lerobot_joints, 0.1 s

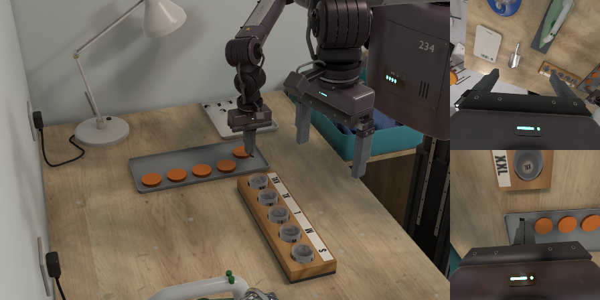R joints 87 101 -111 130 -70 -15 43, 265 -387 881, 0 0 -100, 95 -30 0, 0. L joints 144 6 -146 64 -84 66 122, 557 178 1270, 0 0 -100, 0 -100 0, 110. Torso joints 766. Base. Camera 1148 723 1774, -49 -68 -53, -81 59 -1
{"right_j1.pos": 86.8, "right_j2.pos": 101.3, "right_j3.pos": -111.3, "right_j4.pos": 129.6, "right_j5.pos": -69.9, "right_j6.pos": -15.0, "right_j7.pos": 42.9, "right_grip.pos": 0, "left_j1.pos": 144.4, "left_j2.pos": 6.1, "left_j3.pos": -145.8, "left_j4.pos": 64.0, "left_j5.pos": -84.4, "left_j6.pos": 66.3, "left_j7.pos": 122.3, "left_grip.pos": 100, "t1.pos": 766.2, "forward.pos": 0.0, "left.pos": 0.0, "turn_left.pos": 0.0}

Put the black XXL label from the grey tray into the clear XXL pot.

{"right_j1.pos": 87.3, "right_j2.pos": 93.0, "right_j3.pos": -109.2, "right_j4.pos": 131.7, "right_j5.pos": -73.2, "right_j6.pos": -14.3, "right_j7.pos": 53.8, "right_grip.pos": 0, "left_j1.pos": 144.2, "left_j2.pos": 5.9, "left_j3.pos": -146.0, "left_j4.pos": 63.6, "left_j5.pos": -84.3, "left_j6.pos": 66.5, "left_j7.pos": 122.1, "left_grip.pos": 100, "t1.pos": 766.2, "forward.pos": 0.0, "left.pos": 0.0, "turn_left.pos": 0.0}
